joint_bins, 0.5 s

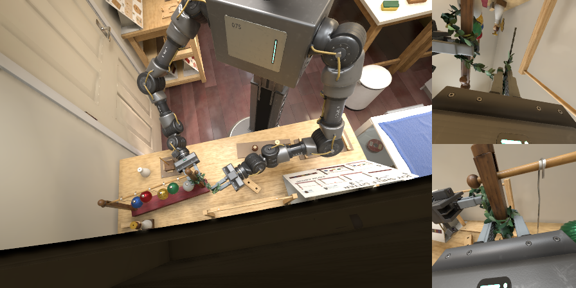R joints 51 29 -101 76 26 15 -118, 601 -34 201, 49 86 -9, 87 -50 0, 36. L joints 18 22 -57 94 23 -9 27, 594 65 224, 88 -47 -3, 47 88 -1, 7. Torso joints 921. Base. Camera 655 253 1104, -25 -30 -92, -51 85 -14

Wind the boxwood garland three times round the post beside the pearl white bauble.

128 128 128 128 128 128 128 77 128 107 148 116 119 126 184 14 128 128 128 128
